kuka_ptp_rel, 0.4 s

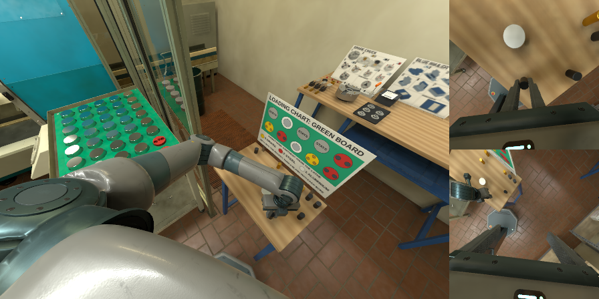R joints 130 75 -95 139 -57 104 -113, 333 -361 484, 0 0 -100, 0 -100 0, 128. L joints 56 9 -93 104 55 -90 120, 418 -65 37, 0 0 -100, 41 -91 0, 23. Torso joints 942. Base. Head 25 50. Camera 125 30 763, 58 27 -77, 42 -91 0

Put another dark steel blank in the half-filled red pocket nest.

L: PTP_REL {A1 2.51, A2 0.00, A3 2.37, A4 3.76, A5 3.26, A6 -3.62, A7 2.04}
L: GRIP(0.0)
